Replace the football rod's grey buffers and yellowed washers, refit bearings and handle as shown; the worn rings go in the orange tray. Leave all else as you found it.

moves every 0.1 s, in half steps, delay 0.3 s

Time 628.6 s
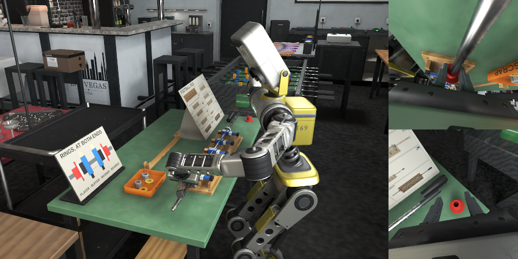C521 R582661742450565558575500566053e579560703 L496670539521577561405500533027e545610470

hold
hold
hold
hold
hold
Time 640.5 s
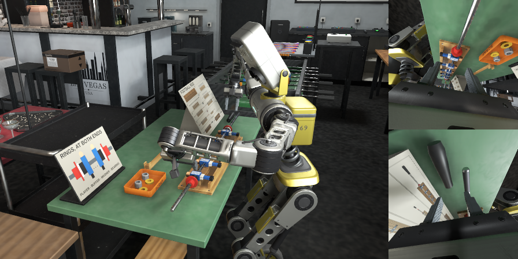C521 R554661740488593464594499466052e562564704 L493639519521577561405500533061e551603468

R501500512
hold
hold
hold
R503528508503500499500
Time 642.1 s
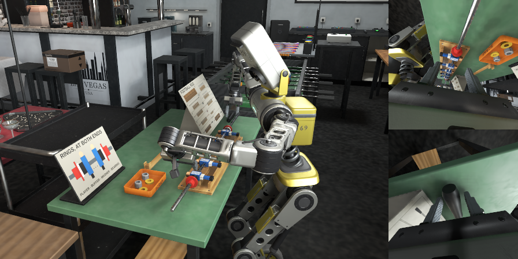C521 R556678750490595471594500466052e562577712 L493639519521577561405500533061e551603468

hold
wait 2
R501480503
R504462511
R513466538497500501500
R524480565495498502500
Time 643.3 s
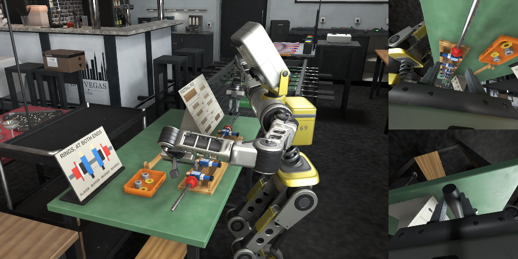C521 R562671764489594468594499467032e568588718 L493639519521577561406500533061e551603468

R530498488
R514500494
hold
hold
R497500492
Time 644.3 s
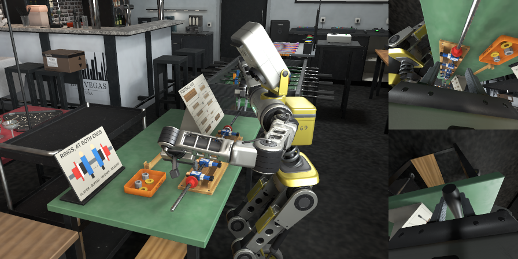C521 R573670762489594467595499468032e569584717 L493639519521577561405500533061e551603468

hold
hold
hold
hold
hold
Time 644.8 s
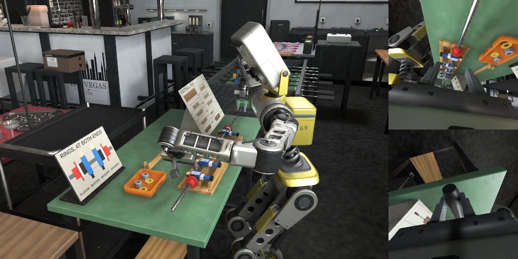C521 R572670759489594467595499468032e568581716 L493639519521577561406500533061e551603468

hold
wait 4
R493500479
R484500456e481462480
R482498446e477456475
R483498449
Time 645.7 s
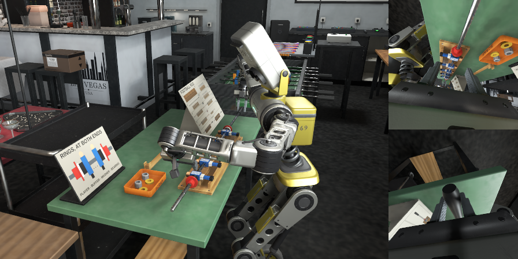C521 R571671757489594467595499467032e568580715 L493639519521577561406500533061e551603468

R487500462
R492500476
R495498484
R495498487
R497500487
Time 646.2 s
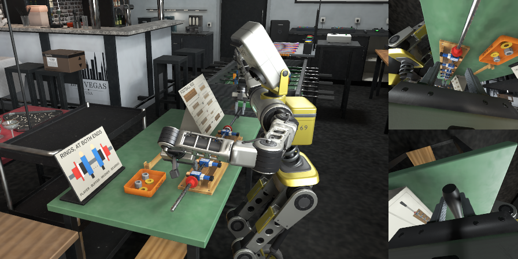C521 R567670745489594467595499468032e564571710 L493639519521577561406500533061e551603468

R495500487
R495500484
R493500479
hold
hold
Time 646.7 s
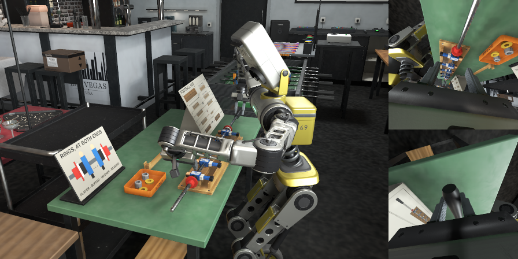C521 R567670744490594468595499468032e563569709 L493639519521577561406500533061e551603468

hold
R496502489
R499502497
R502500505
R504500511
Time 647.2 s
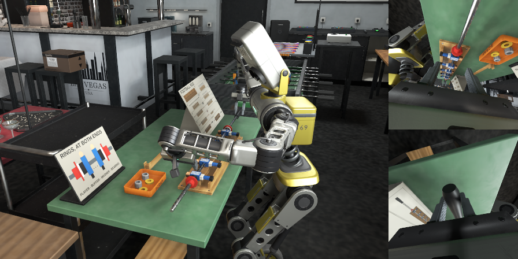C521 R567670743490594469595499468032e563569708 L493639519521577561406500533061e551603468

R504500511
hold
hold
hold
hold
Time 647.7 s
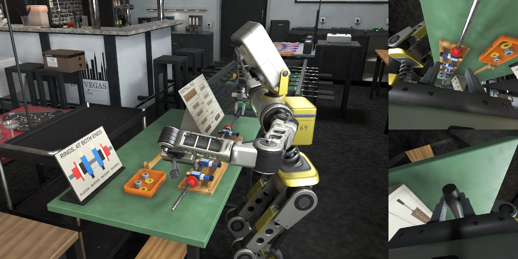C521 R567670744489594467595499468032e564571710 L493639519521577561405500533061e551603468

hold
hold
hold
hold
hold
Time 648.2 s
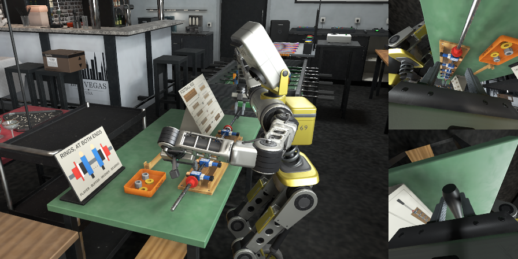C521 R567670744489594467595499468032e564571710 L493639519521577561405500533061e551603468

R500500500
R498500495
hold
R498500495500500500516
hold
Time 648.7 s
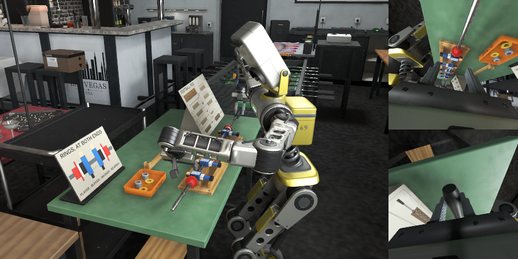C521 R567670744489594467595499468032e564570709 L493639519521577561406500533061e551603468

hold
hold
R502496501500500500512
R502470505
R504440506
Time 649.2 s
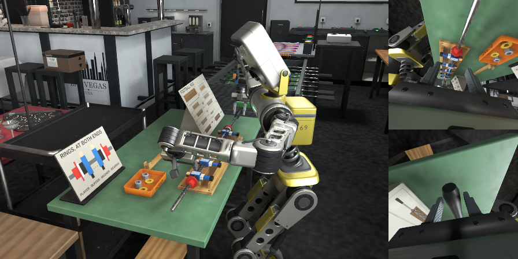C521 R566670743489594467595499468048e564570709 L493639519521577561405500533061e551603468

R507414499
R508400488e493448456
R508406484e491452455
R508422484
R506446487500500500500
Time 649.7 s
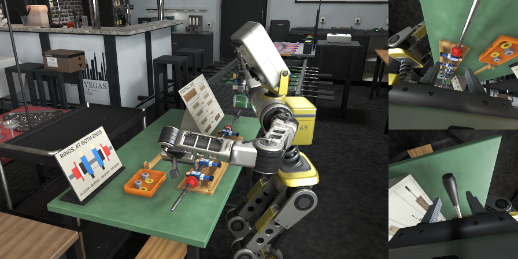C521 R568653743489594467595500468060e563561702 L493639519521577561406500533061e551603468

R504466493
R502484496
hold
R500500500
hold
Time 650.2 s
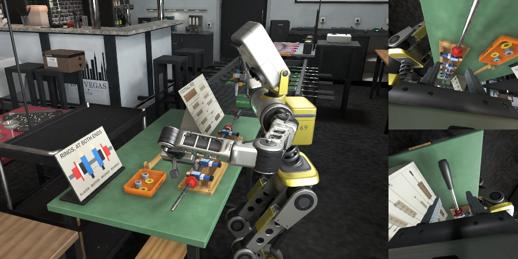C521 R569639740489594468595500467060e563554695 L493639519521577561406500533061e551603468

hold
hold
hold
hold
hold
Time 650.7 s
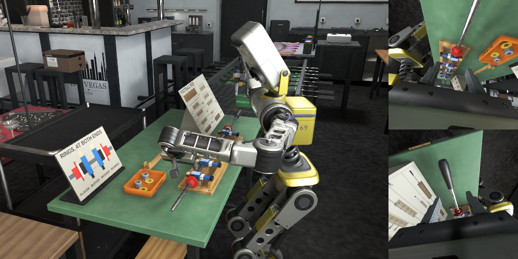C521 R569639740489594467595500467060e563554695 L493639519521577561406500533061e551603468

hold
hold
hold
hold
hold
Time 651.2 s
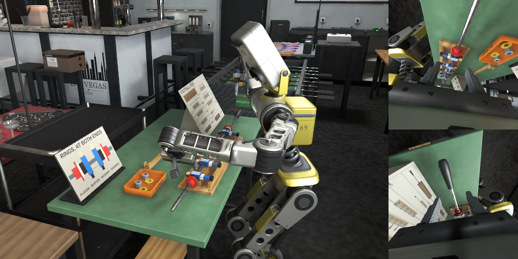C521 R569639740489594467595500467060e563554695 L493639519521577561405500533061e551603468

done
